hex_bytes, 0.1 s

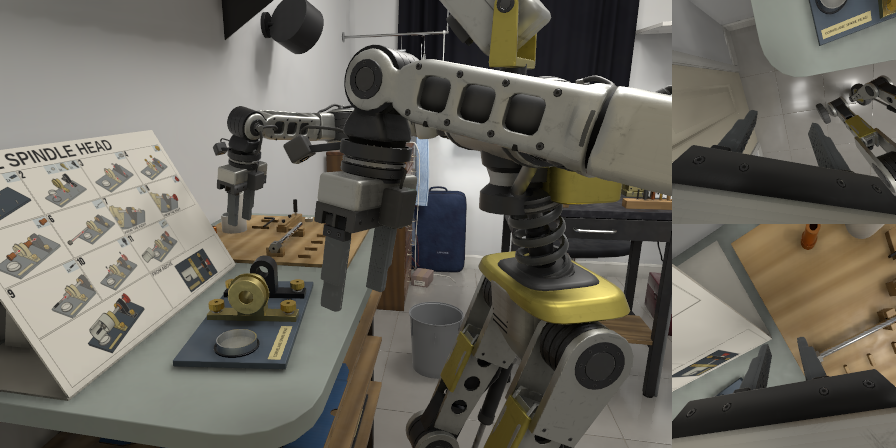R -218 261 1047, -16 98 14, 48 -5 88, 37. L 17 198 479, -15 99 -1, 59 10 80, 72. Base. Camera 1229, -1 26 97, 100 2 0

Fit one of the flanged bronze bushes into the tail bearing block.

90E89285180384787EA90800800800800800800581800800800
